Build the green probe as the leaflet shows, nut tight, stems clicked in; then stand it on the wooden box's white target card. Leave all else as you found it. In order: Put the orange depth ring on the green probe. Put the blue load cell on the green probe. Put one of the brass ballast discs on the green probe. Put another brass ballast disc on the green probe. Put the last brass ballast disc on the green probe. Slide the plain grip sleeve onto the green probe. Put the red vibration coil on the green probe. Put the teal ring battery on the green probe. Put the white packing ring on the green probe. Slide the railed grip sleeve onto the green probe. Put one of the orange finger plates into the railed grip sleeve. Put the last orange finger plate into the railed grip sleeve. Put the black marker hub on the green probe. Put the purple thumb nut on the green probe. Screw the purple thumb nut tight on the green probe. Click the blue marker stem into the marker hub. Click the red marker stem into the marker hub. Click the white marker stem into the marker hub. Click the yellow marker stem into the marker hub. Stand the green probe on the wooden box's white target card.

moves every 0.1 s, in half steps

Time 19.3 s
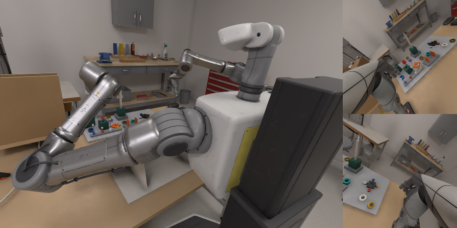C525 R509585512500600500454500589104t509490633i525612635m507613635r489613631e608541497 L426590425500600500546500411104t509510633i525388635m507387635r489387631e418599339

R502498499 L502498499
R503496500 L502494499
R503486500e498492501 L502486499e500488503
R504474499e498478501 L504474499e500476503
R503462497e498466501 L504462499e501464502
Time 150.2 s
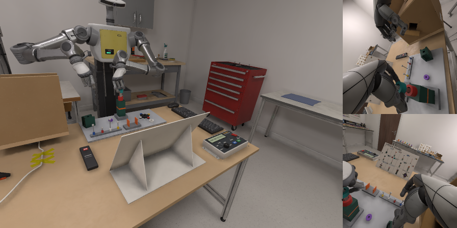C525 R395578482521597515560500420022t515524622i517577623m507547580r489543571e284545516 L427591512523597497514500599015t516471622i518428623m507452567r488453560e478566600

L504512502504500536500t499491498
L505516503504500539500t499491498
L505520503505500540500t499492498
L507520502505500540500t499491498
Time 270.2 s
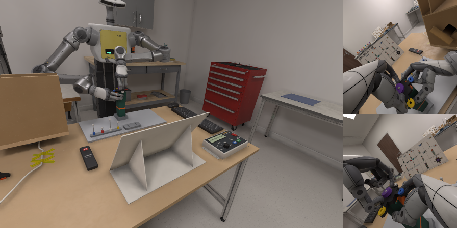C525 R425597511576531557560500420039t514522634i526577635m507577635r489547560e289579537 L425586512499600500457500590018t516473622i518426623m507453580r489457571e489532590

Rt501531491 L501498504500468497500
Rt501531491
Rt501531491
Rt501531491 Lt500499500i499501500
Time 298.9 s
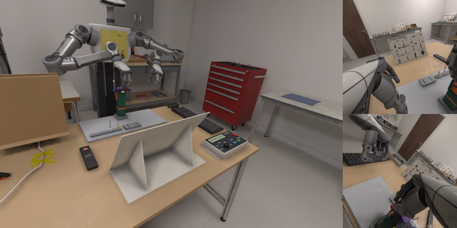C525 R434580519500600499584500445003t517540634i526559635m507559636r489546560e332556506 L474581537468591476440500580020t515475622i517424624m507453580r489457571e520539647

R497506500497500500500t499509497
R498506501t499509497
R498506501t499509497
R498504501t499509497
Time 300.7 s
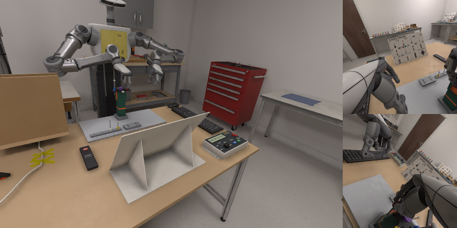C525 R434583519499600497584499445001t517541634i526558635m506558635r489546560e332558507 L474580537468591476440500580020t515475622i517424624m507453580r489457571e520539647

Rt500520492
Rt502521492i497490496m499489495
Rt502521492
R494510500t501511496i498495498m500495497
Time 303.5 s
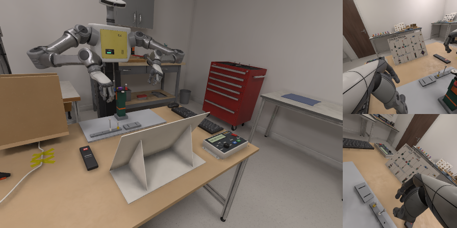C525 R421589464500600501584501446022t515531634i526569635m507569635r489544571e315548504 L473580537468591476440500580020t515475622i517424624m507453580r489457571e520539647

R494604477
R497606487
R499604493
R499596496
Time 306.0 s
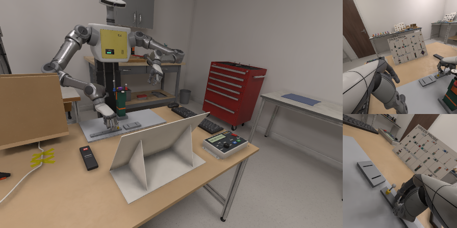C525 R423631464500600500584500446016t516534634i526566635m507566635r489544571e322569515 L474581537468591476440500580020t515475622i517424624m507453580r489457571e520539647

Rt500503500i500496500m500496500
Ri500496500m500496500
Rt500503500i500496500m500495500
Rt500503500i500496500m500495500
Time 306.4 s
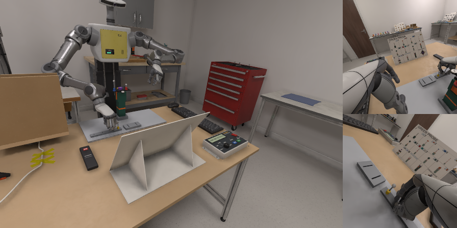C525 R423631464500600500584500446008t516537634i526561635m507561635r489544571e322569515 L474581537468591476440500580020t515475622i517424624m507453580r489457571e520539647

Ri500496500m500495500
Rt500498500i500496500m500501500
Ri500495500
Rt500505499i499499499m500496498
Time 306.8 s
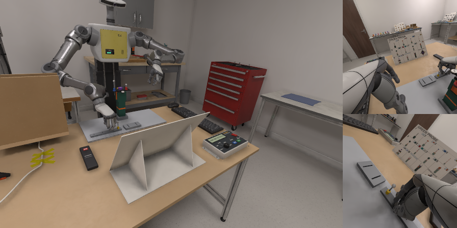C525 R423631464500600500584500446007t516535634i526556636m507561635r489544571e322569514 L474581537468591476440500580020t515475622i517424624m507453580r489457571e520539647

Rt501511497i498498498m499493497r500500497
Rt501509498i499499499m499494498
R498496501t501509498i499497499r500500497
R498486501t500508498i499496499m500494498r500500497
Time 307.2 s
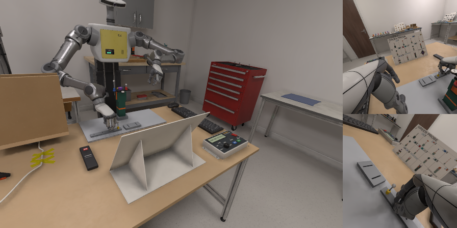C525 R423631464500600500584500446004t517538634i525558635m506559636r489544568e322569515 L474581537468591476440500580020t515475622i517424624m507453580r489457571e520539647

R498474501t500508498r500500497
R501456504t500508498i499496498r500500497e497478484
R502442509500496500500t500508498r500501497
R505424527500484500500t500509497m500493496r500501497
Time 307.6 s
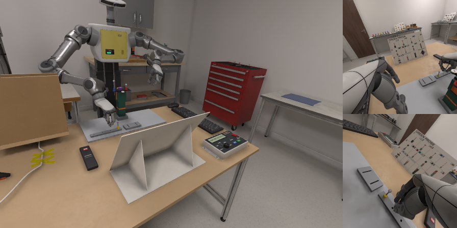C525 R423623465500600500584500446004t516538634i525557635m507559636r489544564e320565512 L474581537468591476440500580020t515475622i517424624m507453580r489457571e520539647

R509410548500472500500t500511496r500501497
R512400561500464500500t500512496i499495498m499492496
R511400566501460502500t500512496r500501498
R513404568503458500500t500512496
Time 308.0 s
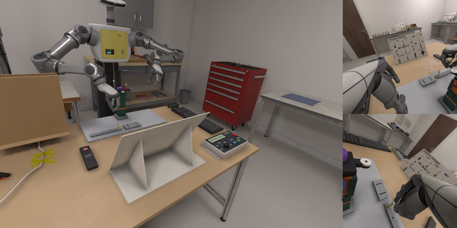C525 R426602477500600499595500470003t517539634i525557634m506559636r489546561e316555507 L473580537468591476440500580020t515475622i517424624m507453580r489457571e520539647

R514410567503458500500t499512496r500501499
R514418567503460500500t499512496
R513426568503458500500t499511497m500491496
R513434568501458502500t499511497
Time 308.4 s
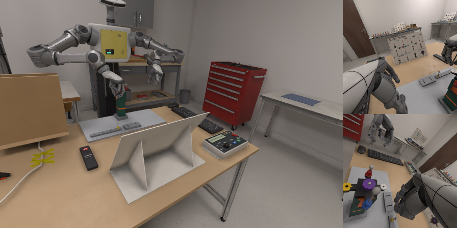C525 R428586490500600499600500499003t517539634i525557634m506559636r489546560e316544503 L474581537468591476440500580020t515475622i517424624m507453580r489457571e520539647

R513440568501458502500t499511496
R513446565503462500500t499512496
R512456558503466500500t498512496m500491495
R508482543503474500500t498512496i499496499
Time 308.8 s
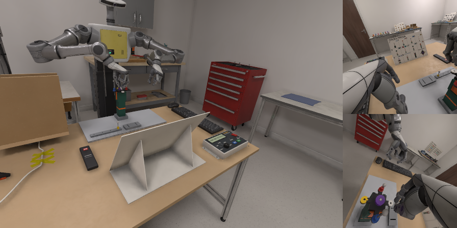C525 R431577502500600499597500524003t517539634i525557634m507559636r489546560e320538500 L474581537468591476440500580020t515475622i517424624m507453580r489457571e520539647

R505508527501484502500t498512496
R502516514500492500500t498511496
R500506506502498499500t497507498i500498499m499493496
Rt497507498
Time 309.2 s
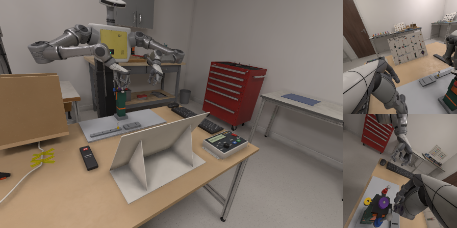C525 R432579505500600500596500529003t517538634i525557635m507559636r489546560e321539500 L474581537468591476440500580020t515475622i517424624m507453580r489457571e520539647

R498498501t497508498
Rt497508498i500499500
R498502501497500497500t497508498
R498504501496498493500t497508497
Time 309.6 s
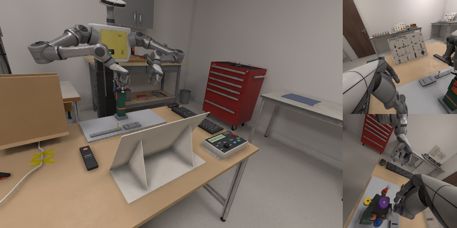C525 R431580505502600499596499529003t517538634i526557635m507559636r489546560e321539500 L474581537468591476440500580020t515475622i517424624m507453580r489457571e520539647

R497504503t497508497
R498504501499500496500t497508497m500492496
R498506501t496507498
R498508501t496507498
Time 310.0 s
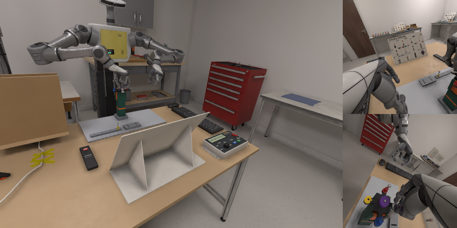C525 R431581504504600499596496529004t517538634i526557635m507559636r489546560e319541501 L474581537468591476440500580020t515475622i517424624m507453580r489457571e520539647

Rt496508498
Rt496508497
Rt496508497
Rt496508497
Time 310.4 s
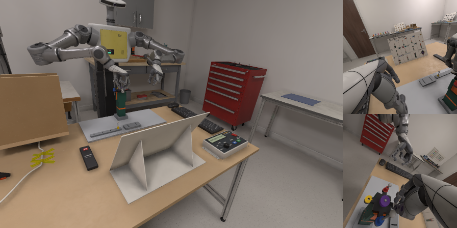C525 R431581504504600499596496529004t517538634i526557635m507559636r489546560e319541501 L474581537468591476440500580020t515475622i517424624m507453580r489457571e520539647

Rt496510497
R500502503t497513496i499497499m499490495
R500508503501500502500t497514496
R500510503t497513495m499489494
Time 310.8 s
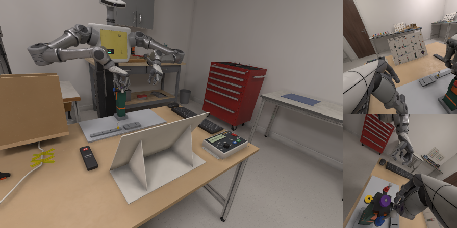C525 R432582505504600499596497529003t517539634i526557635m507559636r489546560e319542501 L474580537468591476440500580020t515475622i517424624m507453580r489457571e520539647

R498510501501500502500t497513496i499496498
R497512503501500502500t497515495i499495498m498488494
R497514503503500503500t497517494i498494498m498487493
R497516503t498520493i498494498m498486493
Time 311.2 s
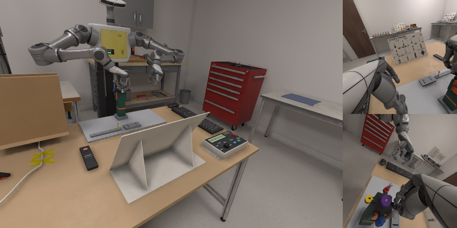C525 R432583505503600500596497529001t517540633i525556635m506558635r489546560e320542501 L473580537468591476440500580020t515475622i517424624m507453580r489457571e520539647

R497518503t497519493
Rt497519493
Rt502520492i498492496m501490495
Rt502519493
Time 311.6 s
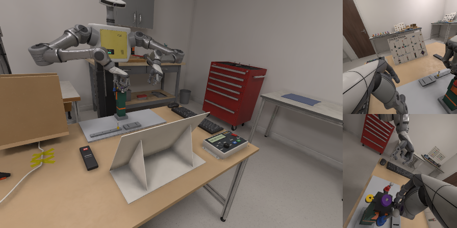C525 R431584505503600500596497529000t517541633i525556635m504557634r489546560e320542501 L473580537468591476440500580020t515475622i517424624m507453580r489457571e520539647

Rt502519493
R497512503t501518493
R497506503t501512496i499497498m501495497r500499502
R497500503t499500499i500506500m501505499r500499506
R497498503t498491502i500511501m501511501r500499508
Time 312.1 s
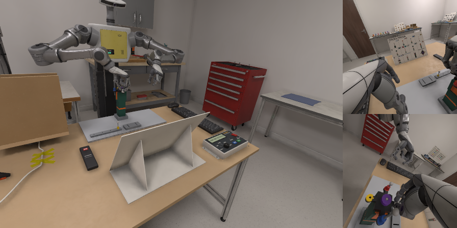C525 R431584505502600501596497529003t517542632i526561634m506561634r489545564e320542501 L474581537468591476440500580020t515475622i517424624m507453580r489457571e520539647

R497496503t498489502i500511501m501511501r500500507
R497490503t498490502i500509501m501509501r500499505
R498484501t499496500i500503500m501503500r500498503
R502478490t500499500
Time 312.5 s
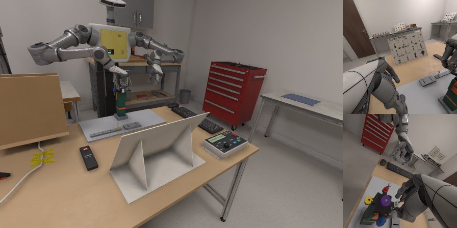C525 R431582505502600501596498529024t515531634i526571635m507571635r489544570e320541501 L474580537468591476440500580020t515475622i517424624m507453580r489457571e520539647

R506478476t500501500i500499500m500499500
R511492460500494500500m500499500
R512512446500488500500
R510544437500482500500
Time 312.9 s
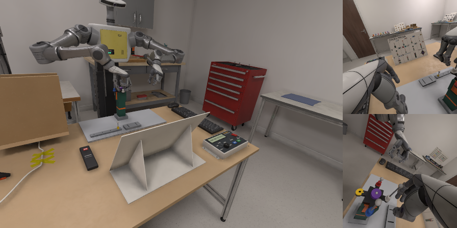C525 R433582495502600501594498534022t515532634i526570635m507570635r489543571e323539500 L474580537468591476440500580020t515475622i517424624m507453580r489457571e520539647

R507570437498476501500
R507584440498472501500
R507584440498470501500
R505586441498470501500
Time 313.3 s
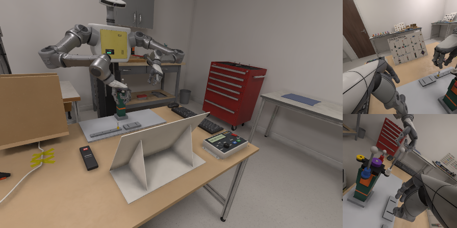C525 R435599482501600502585498553022t515532634i526570635m507570635r489543571e333544501 L474580537468592476440500580020t515475622i517424624m507453580r489457571e520539647

R504586439496472501500
R504586439496472501500
R505580441496472501500
R505564454496476501500
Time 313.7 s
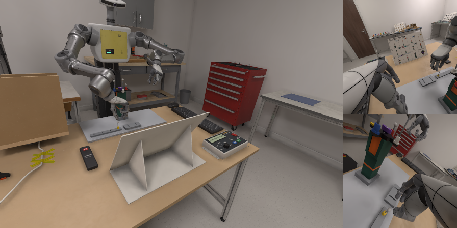C525 R436615471501600501575498567022t515532634i526570635m507570635r489543571e352548504 L474580537468592476440500580020t515475622i517424624m507453580r489457571e520539647

R504550465496482501500
R502528480497490503500
R499510496497496503500
R496498501
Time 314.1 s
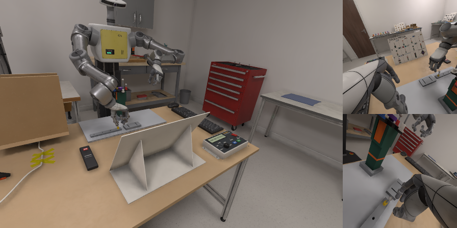C525 R437623466500600501568499573022t515532634i526570635m507570635r489543571e370546509 L474581537468591476440500580020t515475622i517424624m507453580r489457571e520539647

hold
hold
R491504511
R483514520
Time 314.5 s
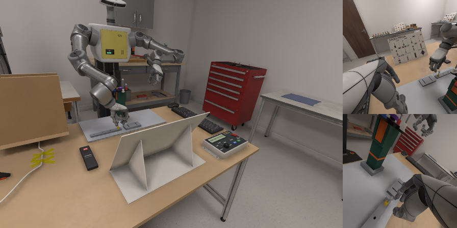C525 R436623466500600500568500573022t515532634i526570635m507570635r489543571e368546508 L474581537468591476440500580020t515475622i517424624m507453580r489457571e520539647

R474522525
R472524523
R479526518
R489526512e509508505
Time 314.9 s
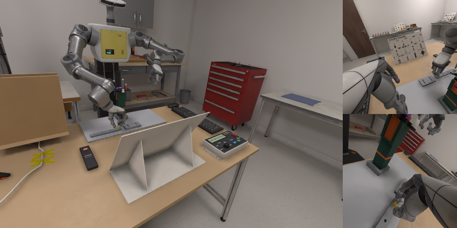C525 R432629470500600500568500573022t515532634i526570635m507570635r489543571e358552507 L473580537468591476440500580020t515475622i517424624m507453580r489457571e520539647

R497518505
hold
R498498504
hold
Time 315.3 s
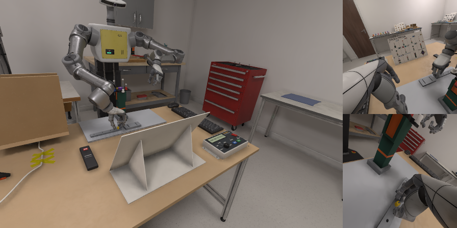C525 R432631470500600500568500573022t515532634i526570635m507570635r489543571e359552508 L474581537468591476440500580020t515475622i517424624m507453580r489457571e520539647

Rt500501500i500499500m500499500
Rt501505500i500496500m500496500
Rt501505500i500495500m500495500
Rt501505500i500495500m500495500
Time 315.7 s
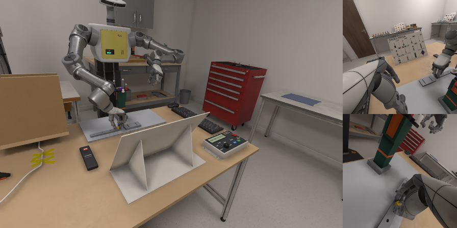C525 R432631470500600500569500573015t516536634i526566636m507566635r489543571e359553508 L474581537468591476440500580020t515475622i517424624m507453580r489457571e520539647

Rt501505500i500495500m500495500
Rt501504500i500495500m500495500
Rt501504500i500494500m500495500
Rt500500499i500494500m500500499
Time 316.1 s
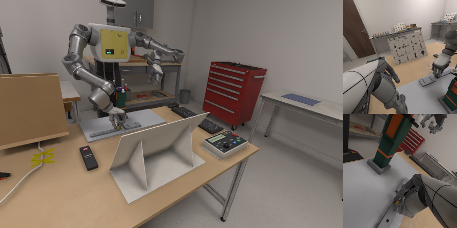C525 R432631470500600500568500573005t517539635i526560636m507562636r489543571e359552508 L474580537468591476440500580020t515475622i517424624m507453580r489457571e520539647

Rt500502499i500497499m500498499
Rt501508497i499498498m499496498
Rt501513497i499497498m499494498r500500497
R497490503t501512497
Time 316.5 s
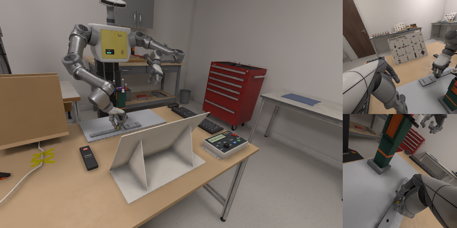C525 R432631470500600500569500573003t517541634i526559635m506561635r489543569e359552508 L474581537468591476440500580020t515475622i517424624m507453580r489457571e520539647

R498480504t501510497i499495499m500494498r500500497
R498464504t500509497r500500497
R497452503t500509497m500493497r500500497
R496432508t500509497r500500497
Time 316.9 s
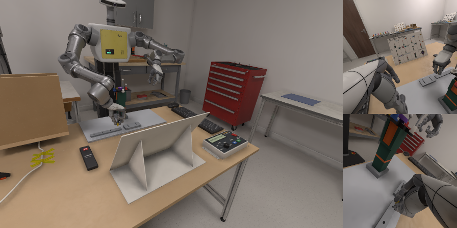C525 R432624470500600499569501573002t517541634i526559636m507561636r489543565e355551506 L474581537468591476440500580020t515475622i517424624m507453580r489457571e520539647

R494414518500504500500t500509497r500501497
R492400525500506500500t500510497r500501497e444464477
R491394526502508499500t501511496i498495498m500493497e449460477
R492390528502508499500t501513495m500492496r500501498e456456479
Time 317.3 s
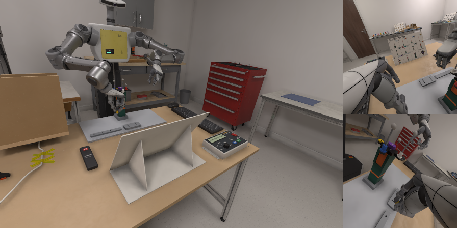C525 R430603475500600499572501570002t517541634i526558636m507561636r489544562e343544501 L473580537468591476440500580020t515475622i517424624m507453580r489457571e520539648

R493392529503508500500t501514495i498494497
R495392528503508500500t501513495r500501499
R492392528503508500500t500513495r500502499
R490392529502508499500t500513496
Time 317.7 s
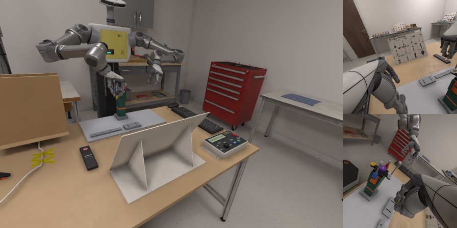C525 R429582480500600499576501566002t517541634i525558635m507561636r489546561e334535498 L474581537468591476440500580020t515475622i517424624m507453580r489457571e520539647

R491392533500508500500t500513496
R487402547501512502500t500513496e472454492
R483414564503518500500t500513495e459458495
R479438583502524499500t500513495
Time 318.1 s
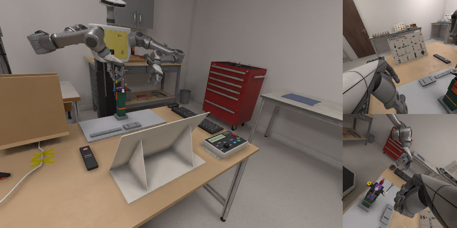C525 R427565489500600499581501559002t517541634i525558635m507561636r489547560e326526497 L474581537468591476440500580020t515475622i517424624m507453580r489457571e520539647

R474462597502528499500t500513495
R472482604503530500500t500513496
R474496606503532500500t500513496
R476520596502528499500t500513496
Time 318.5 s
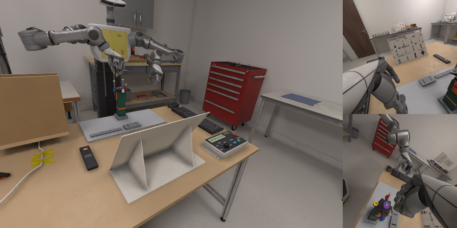C525 R422560509499600499591501541002t517541634i525558635m507561636r489547560e314523498 L473580537468591476440500580020t515475622i517424624m507453580r489457571e520539647

R480546579502522499500t500513495
R486566551502514499500t500513495
R493576529503508500500t500513495
R497568513t499512496i499495498
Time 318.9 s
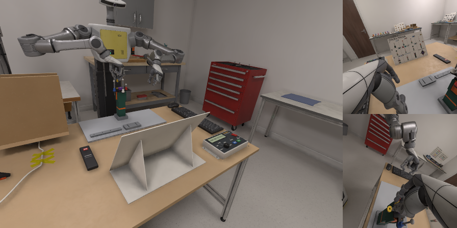C525 R419574521499600500596500529002t517541634i525558635m507561636r489547560e309531500 L473580537468591476440500580020t515475622i517424624m507453580r489457571e520539647

R498552507t499509498i499497499m499494497
R497530503t499509498
Rt499509497
Rt499509497
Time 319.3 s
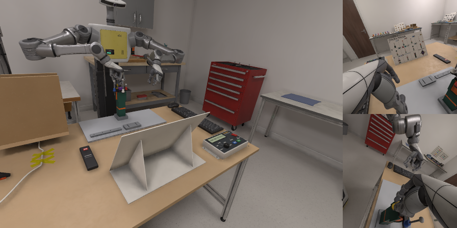C525 R419579521500600500596500529003t517541634i525559635m506561635r489547560e309536502 L473580537468591476440500580020t515475622i517424624m507453580r489457571e520539647

R500498503t499509497
R500500503499500498500t499509497
R500502500500500494500t499509497
R497504497500500487500t498509497
